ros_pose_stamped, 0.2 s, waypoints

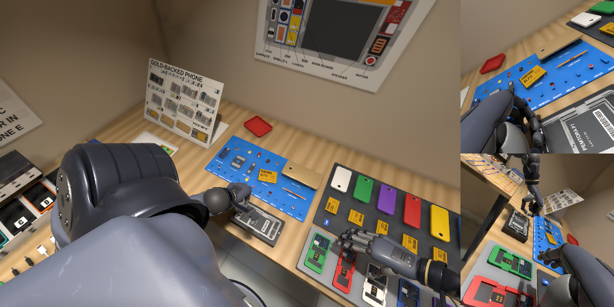R 460 -65 89, -4 26 -97, -13 96 26, 96, tips 15 -12 123, 21 106 124, 4 106 125, -13 107 122, -28 104 102. L 333 271 35, 9 -13 -99, -92 -39 -3, 0, tips 18 -36 106, 19 -54 108, 6 -44 70, -10 -41 62, -21 -40 56. Base. Head 51 51. Camera 97 60 717, 39 49 -78, 78 -62 0
right_pose: {position: {x: 0.4598, y: -0.0649, z: 0.0895}, orientation: {x: 0.066, y: -0.989, z: -0.130, w: 0.009}}
right_gripper: {position: 0.0960}
right_thumb: {thumb_x: 0.0150, thumb_y: -0.0121, thumb_z: 0.1231}
right_index: {index_x: 0.0211, index_y: 0.1057, index_z: 0.1242}
right_middle: {middle_x: 0.0039, middle_y: 0.1063, middle_z: 0.1253}
right_ring: {ring_x: -0.0125, ring_y: 0.1067, ring_z: 0.1216}
right_little: {little_x: -0.0282, little_y: 0.1044, little_z: 0.1022}
left_pose: {position: {x: 0.3329, y: 0.2713, z: 0.0347}, orientation: {x: 0.830, y: -0.552, z: 0.073, w: 0.033}}
left_gripper: {position: 0.0000}
left_thumb: {thumb_x: 0.0178, thumb_y: -0.0356, thumb_z: 0.1060}
left_index: {index_x: 0.0188, index_y: -0.0542, index_z: 0.1081}
left_middle: {middle_x: 0.0062, middle_y: -0.0441, middle_z: 0.0697}
left_ring: {ring_x: -0.0095, ring_y: -0.0410, ring_z: 0.0622}
left_little: {little_x: -0.0214, little_y: -0.0400, little_z: 0.0561}
base: {forward: 0.0000, left: 0.0000, turn_left: 0.000}
head: {pan: 0.898, tilt: 0.891}

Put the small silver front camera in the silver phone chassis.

right_pose: {position: {x: 0.4601, y: -0.0652, z: 0.0893}, orientation: {x: 0.066, y: -0.989, z: -0.130, w: 0.009}}
right_thumb: {thumb_x: 0.0149, thumb_y: -0.0120, thumb_z: 0.1231}
left_pose: {position: {x: 0.3292, y: 0.2727, z: 0.0221}, orientation: {x: 0.830, y: -0.552, z: 0.072, w: 0.032}}
left_thumb: {thumb_x: 0.0176, thumb_y: -0.0371, thumb_z: 0.1050}
left_index: {index_x: 0.0188, index_y: -0.0530, index_z: 0.1066}
left_middle: {middle_x: 0.0062, middle_y: -0.0442, middle_z: 0.0697}
left_ring: {ring_x: -0.0096, ring_y: -0.0410, ring_z: 0.0623}
left_little: {little_x: -0.0211, little_y: -0.0394, little_z: 0.0566}
head: {pan: 0.896, tilt: 0.891}
